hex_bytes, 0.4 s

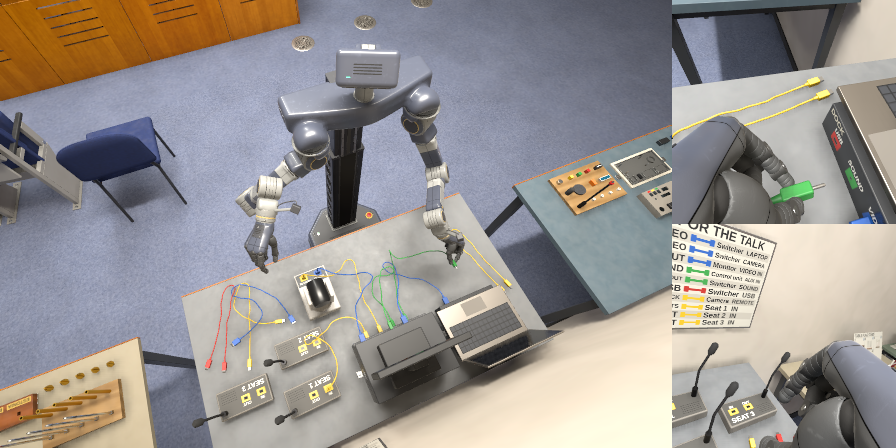R -203 1002 335, 15 89 -44, -44 -34 -83, 20, tips 15 23 124, 15 71 125, 7 43 74, -10 40 66, -21 39 60. L 470 1298 449, 2 77 -63, -87 -29 -39, 2, tips 16 -36 124, 16 -59 125, 6 -45 63, -10 -43 56, -22 -41 51. Base. Camera 1477, 0 90 43, 100 0 0

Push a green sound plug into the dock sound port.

8047FB7FD800800800CBD8008008008008008008008008008008008008008008007F55B6CC275A8477E9FFF8027997D98088557DF800800800800800800800800800800800800
